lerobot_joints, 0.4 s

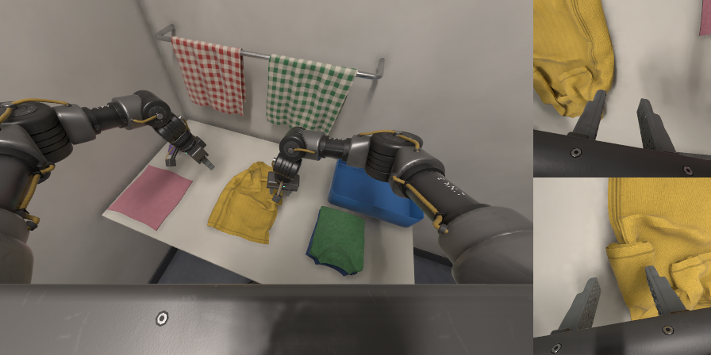R joints 67 9 -94 79 -72 -26 162, 513 -53 75, 11 5 -99, 10 99 6, 55. L joints 80 34 -101 78 -57 5 90, 597 231 151, 7 -30 -95, 70 69 -16, 39. Torso joints 855. Base. Head 0 56. Camera 121 0 759, 56 0 -83, 0 -100 0
{"right_j1.pos": 67.0, "right_j2.pos": 8.8, "right_j3.pos": -94.0, "right_j4.pos": 78.7, "right_j5.pos": -72.1, "right_j6.pos": -25.7, "right_j7.pos": 162.0, "right_grip.pos": 50, "left_j1.pos": 80.3, "left_j2.pos": 34.1, "left_j3.pos": -101.5, "left_j4.pos": 78.1, "left_j5.pos": -56.6, "left_j6.pos": 5.2, "left_j7.pos": 90.1, "left_grip.pos": 36, "t1.pos": 855.2, "forward.pos": 0.0, "left.pos": 0.0, "turn_left.pos": 0.0, "pan.pos": 0.0, "tilt.pos": 56.0}

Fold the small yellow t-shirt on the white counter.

{"right_j1.pos": 64.6, "right_j2.pos": 2.3, "right_j3.pos": -97.2, "right_j4.pos": 63.6, "right_j5.pos": -69.2, "right_j6.pos": -22.1, "right_j7.pos": 157.5, "right_grip.pos": 50, "left_j1.pos": 80.3, "left_j2.pos": 34.1, "left_j3.pos": -101.5, "left_j4.pos": 78.0, "left_j5.pos": -56.6, "left_j6.pos": 5.3, "left_j7.pos": 90.1, "left_grip.pos": 36, "t1.pos": 855.7, "forward.pos": 0.0, "left.pos": 0.0, "turn_left.pos": 0.0, "pan.pos": 0.0, "tilt.pos": 56.0}
